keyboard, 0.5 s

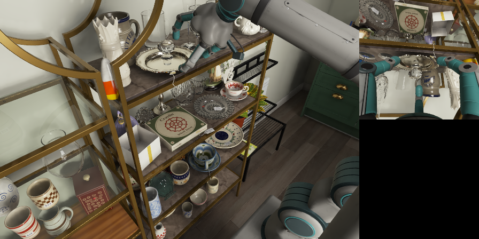R 18 298 686, -48 74 47, -87 -31 -39, 105, tips 0 -65 179, 53 30 179, -53 30 179. Camera 754, -2 64 77, 100 4 0

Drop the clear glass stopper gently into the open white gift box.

> a22 r17 w36 i5 e4 j7 x5 thumb 0 1 0 index -1 0 0 middle 1 0 0
